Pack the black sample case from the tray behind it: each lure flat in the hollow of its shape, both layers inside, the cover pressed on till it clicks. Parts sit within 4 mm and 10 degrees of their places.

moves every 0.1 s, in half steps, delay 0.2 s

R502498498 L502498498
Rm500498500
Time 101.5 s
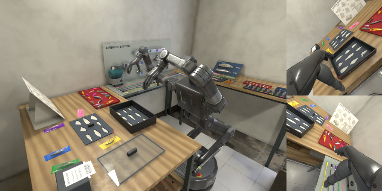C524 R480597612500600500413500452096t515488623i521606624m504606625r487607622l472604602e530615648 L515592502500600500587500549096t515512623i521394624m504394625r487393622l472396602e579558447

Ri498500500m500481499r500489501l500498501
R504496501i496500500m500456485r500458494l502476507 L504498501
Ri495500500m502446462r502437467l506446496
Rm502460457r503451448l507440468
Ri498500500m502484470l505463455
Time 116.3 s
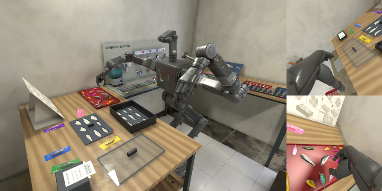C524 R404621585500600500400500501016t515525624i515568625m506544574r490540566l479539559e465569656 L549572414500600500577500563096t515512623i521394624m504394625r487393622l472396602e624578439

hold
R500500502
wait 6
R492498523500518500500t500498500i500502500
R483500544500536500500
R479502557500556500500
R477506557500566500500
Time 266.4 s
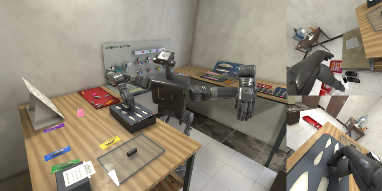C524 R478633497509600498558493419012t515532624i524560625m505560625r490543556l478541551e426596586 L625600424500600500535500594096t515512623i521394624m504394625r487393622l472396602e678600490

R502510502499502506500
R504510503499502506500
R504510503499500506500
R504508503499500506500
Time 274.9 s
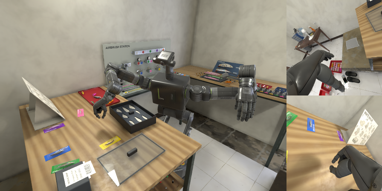C524 R429634462500600500400500508007t515531624i515562625m506543574r490540565l478539559e441576538 L625600424500600500535500594096t515512623i521394624m504394625r487393622l472396602e678600490

R457536475498544500500
R474520488500524500500
R488506496
hold
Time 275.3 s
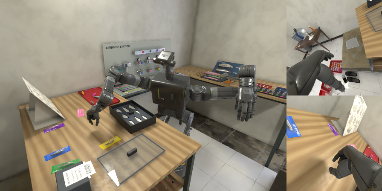C524 R421641457500600500408500539011t515528624i515565625m506544575r490540566l478539559e446583526 L625601424500600500535500594096t515512623i521394624m504394625r487393622l472396602e678600490

R499498504498500502500
R500498502
hold
hold
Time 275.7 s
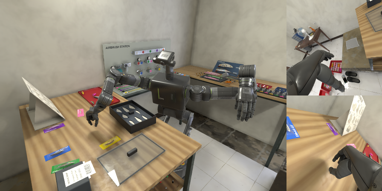C524 R421641457499600499408500540011t515528624i515565625m506544575r490540566l478539559e446583526 L625600424500600500535500594096t515512623i521394624m504394625r487393622l472396602e678600490

hold
hold
R501496504
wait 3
B500500499
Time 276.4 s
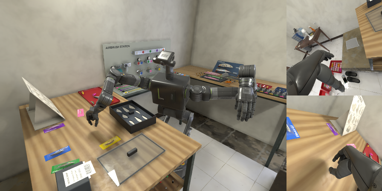C524 R421641457499600499408500540011t515528624i515565625m506544575r490540566l478539559e446582526 L625600424500600500535500594096t515512623i521394624m504394625r487393622l472396602e678600490

B498501492
B496504480
B493506465
R501496504500500500500 B490509451
R499498504 B487511440
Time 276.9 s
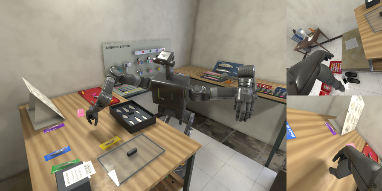C524 R418641463499600500410500543011t515528624i515565625m506544575r490540566l478539559e446582533 L621600422500600500539500592096t515512623i521394624m504394625r487393622l472396602e676600485

B486512434
R500498502 B486513430
B486513428
B486513429
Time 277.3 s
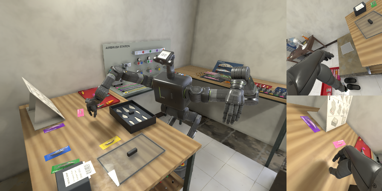C524 R409641499499600500421500561011t515528624i515565625m506544575r490540566l478539559e450582559 L598600416500600500558500582096t515512623i521394624m504394625r487393622l472396602e666600466

B487512434
B489511443
B491508455
B493506467
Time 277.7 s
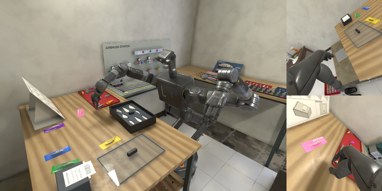C524 R406641532499600500435500576011t515528624i515565625m506544575r490540566l478539559e459583583 L576600414500600500573500569096t515512623i521394624m504394625r487393622l472396602e652600450

B496503481
hold
hold
hold
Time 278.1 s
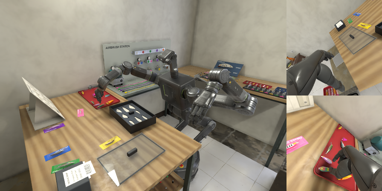C524 R407641544499600500440500580011t515528624i515565625m506544575r490540566l478539559e463583591 L568600414500600500577500564096t515512623i521394624m504394625r487393622l472396602e647600445

hold
hold
hold
hold
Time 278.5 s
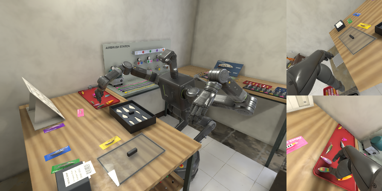C524 R407641543499600500440500580011t515528624i515565625m506544575r490540566l478539559e463582591 L568600414500600500577500564096t515512623i521394624m504394625r487393622l472396602e647600445

hold
R483508507500502500500
R468518511500504498500
R470532509500504498500
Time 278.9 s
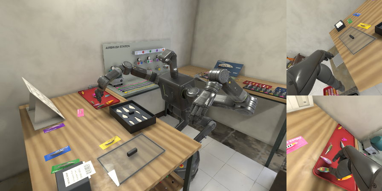C524 R406641544499600500440500580011t515528624i515565625m506544575r490540566l478539559e463583591 L569600414500600500577500564096t515512623i521394624m504394625r487393622l472396602e647600445

R483536505
R493532503
R499520504t500503500i500498500
R502512502t500506500i500496500
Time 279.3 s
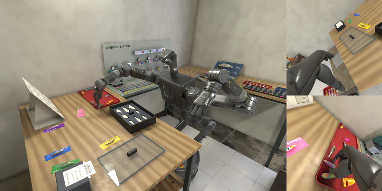C524 R402648545501600500442500581011t515528624i515565625m506544575r490540566l478539559e461588589 L568601414500600500577500564096t515512623i521394624m504394625r487393622l472396602e647600445

R502506502i500496500
R500504502t500505500i501495500
Rt500499500i500497500
Rt501503499i501496499m500500499r500500499
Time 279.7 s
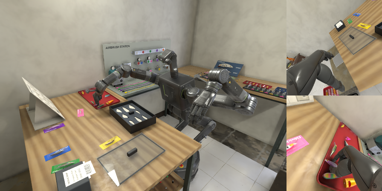C524 R402650545500600500442500581004t515533625i515561626m506544575r490540566l478539559e461589589 L569600414500600500577500564096t515512623i521394624m504394625r487393622l472396602e647600445

Rt501508497i501493497m500500497r500500497l501501498
Rt501509497
R502490502t500509498i501492498m500500497r500500497l501501497
R502470502m500500497r500500497
R512440498498494500500t500507498i501493498m500500497r500500497l500500498
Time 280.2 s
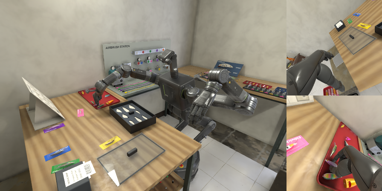C524 R402650545500600500442500581003t515534624i516560625m507544572r490540563l479540557e461589589 L568601414500600500577500564096t515512623i521394624m504394625r487393622l472396602e647600445

R532414491498484500500t501504499i501496499m500500497r500500497l500500498e516446517 Le500500500
R558406479500472500500m500500497r500501498
R584420467500460500500
R602448457500450500500i500496499r500501500
